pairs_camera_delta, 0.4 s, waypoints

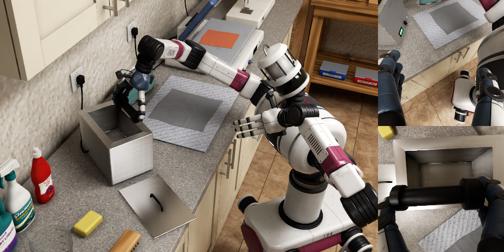R -220 -72 1743, -38 85 37, -57 -53 63, 126, tips 0 -86 138, 23 66 146, 0 81 142, -23 66 147. L 229 -7 1650, -50 12 86, 83 -24 51, 126, tips 0 76 145, 23 -74 147, 0 -74 147, -23 -74 147. Camera 1236, 3 -80 -60

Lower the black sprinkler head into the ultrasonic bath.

R: position x=-54 y=+2 z=-6 rotation rx=+0.2 ry=-0.2 rz=+1.1 thumb thumb_x=+0 thumb_y=+19 thumb_z=+9 index index_x=+0 index_y=-17 index_z=+3 middle middle_x=+0 middle_y=-8 middle_z=+4 ring ring_x=+0 ring_y=-15 ring_z=+3 | L: position x=+0 y=+0 z=+0 rotation rx=+0.2 ry=+0.1 rz=+0.1
